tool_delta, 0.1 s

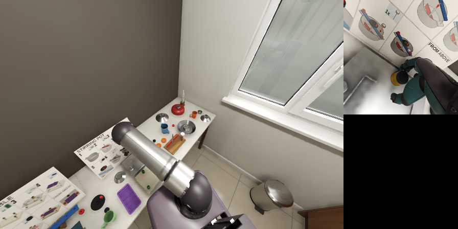R -303 942 471, 14 98 -11, -76 18 63, 58, tips 15 11 125, 24 84 125, 6 84 126, -10 40 66, -22 39 60. Base. Camera 989, 0 71 71, 100 0 0

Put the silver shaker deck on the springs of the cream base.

R500487503500500500499t500500500i500499500m500500500r500500500l501500500
